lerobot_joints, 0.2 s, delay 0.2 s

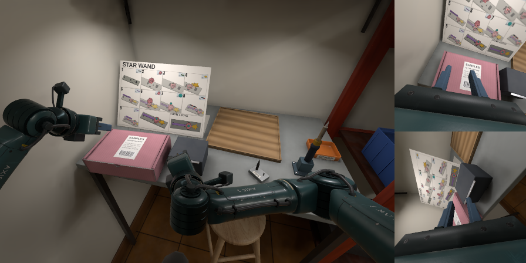R joints 55 18 -85 122 -8 -102 -26, 459 -11 954, 91 0 -42, -40 -33 -86, 29. L joints 39 40 -25 107 -139 75 18, 592 246 997, 73 -18 -66, -25 -97 -1, 42. Torso joints 387. Base. Head -6 38. Camera 115 -9 1328, 78 -8 -62, -11 -99 0
{"right_j1.pos": 55.2, "right_j2.pos": 18.3, "right_j3.pos": -84.6, "right_j4.pos": 121.8, "right_j5.pos": -8.3, "right_j6.pos": -102.5, "right_j7.pos": -26.4, "right_grip.pos": 26, "left_j1.pos": 39.2, "left_j2.pos": 40.2, "left_j3.pos": -24.8, "left_j4.pos": 107.1, "left_j5.pos": -139.2, "left_j6.pos": 75.1, "left_j7.pos": 18.5, "left_grip.pos": 38, "t1.pos": 387.0, "forward.pos": 0.0, "left.pos": 0.0, "turn_left.pos": 0.0, "pan.pos": -6.1, "tilt.pos": 38.0}

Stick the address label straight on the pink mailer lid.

{"right_j1.pos": 55.2, "right_j2.pos": 18.3, "right_j3.pos": -84.6, "right_j4.pos": 121.8, "right_j5.pos": -8.3, "right_j6.pos": -102.5, "right_j7.pos": -26.4, "right_grip.pos": 26, "left_j1.pos": 42.4, "left_j2.pos": 42.0, "left_j3.pos": -22.5, "left_j4.pos": 104.4, "left_j5.pos": -135.9, "left_j6.pos": 75.9, "left_j7.pos": 16.3, "left_grip.pos": 56, "t1.pos": 387.0, "forward.pos": 0.0, "left.pos": 0.0, "turn_left.pos": 0.0, "pan.pos": -6.1, "tilt.pos": 38.0}
